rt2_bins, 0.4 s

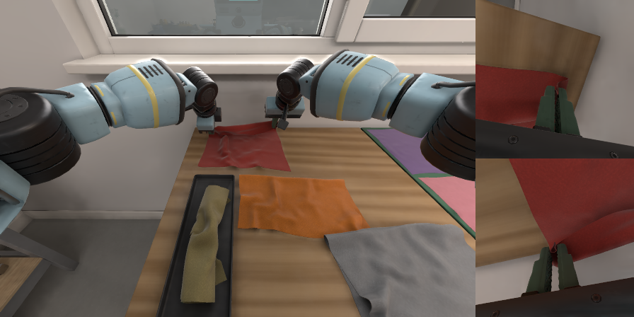R 775 -144 841, 48 0 -88, 1 100 1, 10. L 763 96 824, 47 1 -88, 88 0 47, 4. Base. Head 0 42. Camera 247 0 1148, 74 0 -67, 0 -100 0

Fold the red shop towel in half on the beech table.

0 128 128 128 128 128 128 209 128 128 128 128 128 128 224 128 128 128 128 128
